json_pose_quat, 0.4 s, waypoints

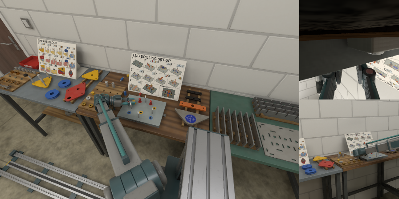R 302 -539 47, -83 -48 -28, 50 -87 0, 22. Base. Camera -21 93 786, 20 -67 -72, -96 -29 0
{"arm": {"position": [0.302, -0.539, 0.047], "rotation": [0.157, 0.772, 0.206, -0.581], "gripper": 0.022}, "base": [0.000, 0.000, 0.000]}

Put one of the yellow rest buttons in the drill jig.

{"arm": {"position": [0.301, -0.539, 0.039], "gripper": 0.012}}
